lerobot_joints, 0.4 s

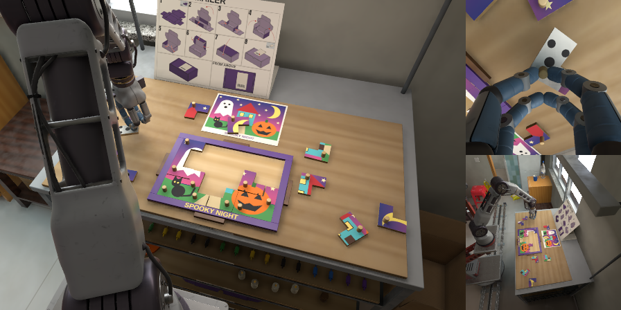R joints -27 38 100 0 41 -31, 758 261 965, 1 0 -100, 53 85 1, 7, tips 19 -11 146, 18 12 146, -18 6 144, -18 -6 144. Torso joints 480. Base. Camera 156 -192 1677, 60 17 -78, 26 -97 -1
{"j1.pos": -27.0, "j2.pos": 37.9, "j3.pos": 100.3, "j4.pos": 0.0, "j5.pos": 41.3, "j6.pos": -31.2, "grip.pos": 5, "thumb_x.pos": 18.6, "thumb_y.pos": -11.3, "thumb_z.pos": 146.1, "index_x.pos": 18.4, "index_y.pos": 11.6, "index_z.pos": 146.3, "middle_x.pos": -18.4, "middle_y.pos": 5.9, "middle_z.pos": 144.3, "ring_x.pos": -18.4, "ring_y.pos": -6.0, "ring_z.pos": 144.4, "t1.pos": 480.3, "forward.pos": 0.0, "left.pos": 0.0, "turn_left.pos": 0.0}

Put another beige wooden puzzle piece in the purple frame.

{"j1.pos": -20.3, "j2.pos": 32.2, "j3.pos": 112.1, "j4.pos": 0.0, "j5.pos": 35.6, "j6.pos": 8.7, "grip.pos": 0, "thumb_x.pos": 18.6, "thumb_y.pos": -2.5, "thumb_z.pos": 142.3, "index_x.pos": 18.4, "index_y.pos": -0.7, "index_z.pos": 140.8, "middle_x.pos": -18.4, "middle_y.pos": -1.0, "middle_z.pos": 141.1, "ring_x.pos": -18.4, "ring_y.pos": 0.9, "ring_z.pos": 140.5, "t1.pos": 480.3, "forward.pos": 0.0, "left.pos": 0.0, "turn_left.pos": 0.0}
